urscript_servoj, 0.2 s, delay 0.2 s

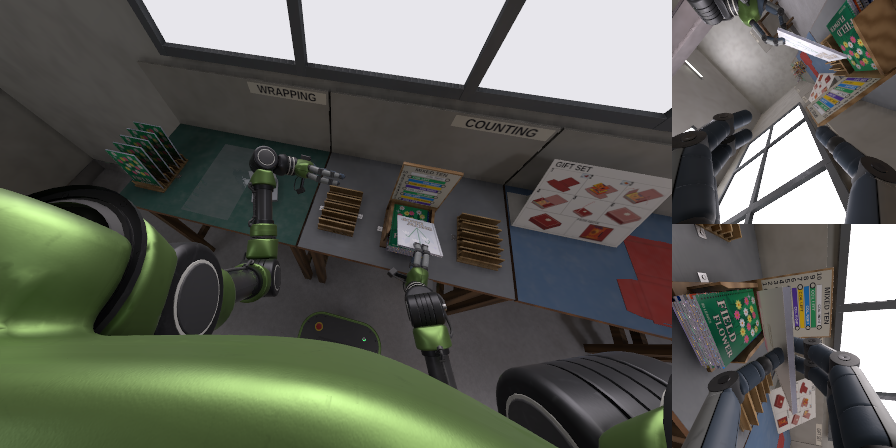R joints -22 -38 135 -16 -62 27, 417 -172 1019, 98 -3 -21, 21 -3 98, 0, tips 0 -7 143, 12 11 146, -12 10 147. L joints 17 12 100 60 -90 -120, 551 128 1127, -4 -100 -2, 72 -1 -69, 70, tips 0 44 145, 12 -43 146, -12 -43 146. Torso joints 706. Base. Camera 94 16 1693, 45 12 -88, 25 -97 0
servoj([-0.3864, -0.6641, 2.3603, -0.2720, -1.0862, 0.4795]) # right
rq_move(255) # right
set_thumb([0.000, -0.007, 0.143]) # right
set_index([0.012, 0.011, 0.146]) # right
set_middle([-0.012, 0.010, 0.147]) # right
servoj([0.2976, 0.2114, 1.7391, 1.0492, -1.5704, -2.0913]) # left
rq_move(114) # left
set_thumb([0.000, 0.044, 0.145]) # left
set_index([0.012, -0.043, 0.146]) # left
set_middle([-0.012, -0.043, 0.146]) # left
set_torso([0.706])
set_base([0.000, 0.000, 0.0000])

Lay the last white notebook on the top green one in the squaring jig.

servoj([-0.3938, -0.6716, 2.3510, -0.2753, -1.0725, 0.4460]) # right
set_thumb([0.000, 0.017, 0.129]) # right
set_index([0.012, -0.014, 0.133]) # right
set_middle([-0.012, -0.015, 0.133]) # right
servoj([0.2979, 0.2104, 1.7409, 1.0494, -1.5708, -2.0911]) # left
set_index([0.012, -0.043, 0.147]) # left
set_middle([-0.012, -0.043, 0.147]) # left
